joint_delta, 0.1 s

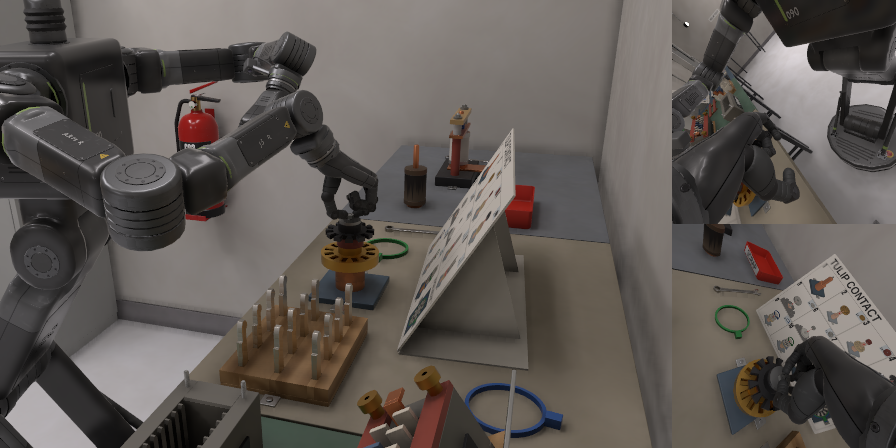R joints 72 36 -70 101 55 -72 38, 527 -93 1039, 0 -1 -100, 91 42 -1, 2, tips 18 34 106, 18 58 108, 7 44 72, -10 40 64, -21 39 58. L joints 88 42 -80 108 121 -77 -56, 342 80 1102, 0 0 -100, 51 86 0, 29, tips 16 -16 107, 16 -78 108, 6 -43 74, -10 -40 66, -21 -39 59. Torso joints 377. Base. Camera 554 -1136 1430, -5 93 -36, 100 5 -1

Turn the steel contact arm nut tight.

R500451493517384353757498t501508497i502492496m500500497r500500497l501500498 L500500500499500500499501t500500500i500500500m500500499r500500500l500500500 B500500500
